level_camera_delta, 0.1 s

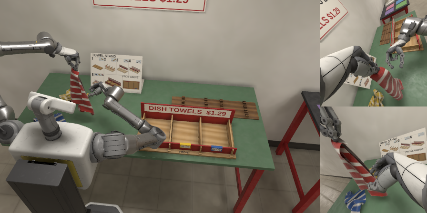R -422 1046 1201, -87 50 1, 1 0 100, 30, tips 15 28 134, 25 74 135, 7 73 135, -11 43 71. L -498 890 1239, 0 100 0, -87 0 -49, 0, tips 19 -52 133, 28 -56 136, 6 -48 132, -11 -47 60. Base. Camera 1363, 1 70 72, 100 -1 0

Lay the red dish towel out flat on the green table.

R500500500500500500499t500501500i500499500m501500500r500500500 L499500500500498500500t504472485i493521491m500508494r500500500 B500500500
